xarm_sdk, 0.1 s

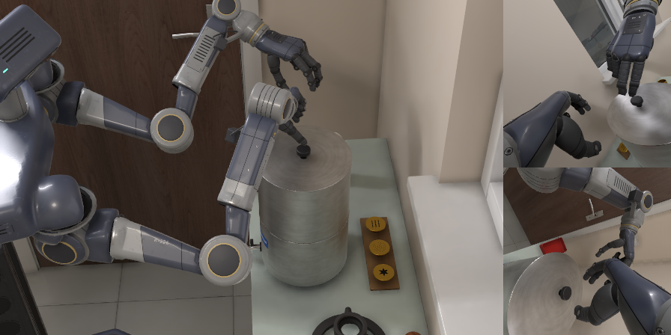R 589 -56 418, 50 -1 -87, 1 100 0, 52, tips 15 14 124, 24 80 125, 6 80 125, -10 40 66, -22 39 60. L 644 79 422, 26 -37 -89, -64 63 -44, 62, tips 15 -9 124, 24 -85 126, 6 -86 125, -10 -40 66, -22 -39 59. Base. Camera 161 -1295 1569, 18 70 -69, 95 -30 -5
right.set_servo_cartesian([589.1, -56.1, 418.0, 180.0, 29.8, 179.3])
right.set_gripper_position(457)
right.move_thumb(15.0, 13.6, 124.3)
right.move_index(23.5, 80.2, 125.4)
right.move_middle(6.0, 80.3, 124.9)
right.move_ring(-9.7, 40.5, 66.1)
right.move_little(-21.7, 39.0, 60.0)
left.set_servo_cartesian([643.6, 79.2, 422.5, -153.6, -4.0, -136.6])
left.set_gripper_position(547)
left.move_thumb(15.1, -8.5, 124.4)
left.move_index(23.8, -85.0, 125.6)
left.move_middle(5.8, -85.5, 125.4)
left.move_ring(-10.1, -39.9, 65.6)
left.move_little(-21.5, -39.2, 59.2)
base.move(0.0, 0.0, 0.0)

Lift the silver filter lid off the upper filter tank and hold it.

right.set_servo_cartesian([591.3, -56.4, 409.4, 180.0, 29.9, 179.3])
right.set_gripper_position(460)
right.move_thumb(15.2, 14.1, 124.4)
right.move_index(23.5, 80.3, 125.4)
right.move_middle(6.0, 80.0, 125.2)
right.move_ring(-9.7, 40.6, 65.9)
right.move_little(-21.0, 38.9, 59.8)
left.set_servo_cartesian([643.7, 79.2, 422.4, -153.6, -4.0, -136.6])
left.set_gripper_position(548)
left.move_thumb(15.2, -7.8, 124.4)
left.move_index(23.8, -85.2, 125.6)
left.move_ring(-10.1, -40.1, 65.5)
left.move_little(-21.3, -39.2, 59.1)
